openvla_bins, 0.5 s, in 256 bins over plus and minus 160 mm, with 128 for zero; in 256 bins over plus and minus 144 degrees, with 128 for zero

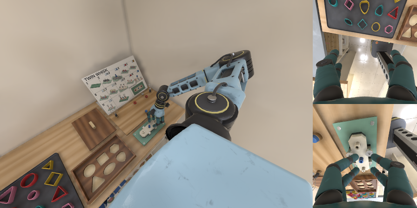R -15 113 683, -24 76 60, 65 59 -48, 26, tips 18 -21 131, 19 21 131, -19 21 131, -19 -21 131. L -432 429 166, 0 64 77, 56 -64 53, 112, tips 19 66 131, 19 -66 131, -19 -66 131, -19 66 131. Base. Head -56 51. Camera 690, 0 -64 -77

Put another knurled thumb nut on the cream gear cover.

144 83 164 125 100 96 61 128 128 128 128 128 128 128 128 128 128 128 128 128 128 128 128 128 128 255 128 128 128 128 128 128 128 128 128 128 128 128 128 128 128 128 128
